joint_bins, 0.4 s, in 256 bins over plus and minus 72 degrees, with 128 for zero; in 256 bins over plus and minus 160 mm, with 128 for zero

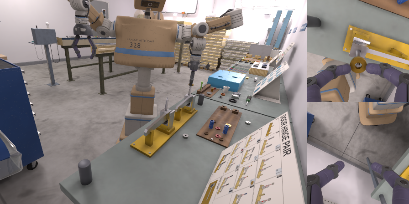R joints 142 36 -124 111 -75 37 74, 357 -291 1147, 0 0 -100, 12 99 0, 50, tips 0 -33 146, 0 33 147. L joints 123 48 -122 139 -70 9 -18, 273 299 1008, -1 0 -100, 97 -24 -1, 24, tips 0 21 130, 0 -19 130. Torso joints 563. Base. Camera 1216 63 1311, -91 2 -42, -2 100 8

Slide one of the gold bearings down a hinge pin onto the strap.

128 128 128 128 128 128 128 101 128 128 128 128 128 128 119 127 126 126 131 118 127 17 128 128 128 128 128 128 128 128 128 128
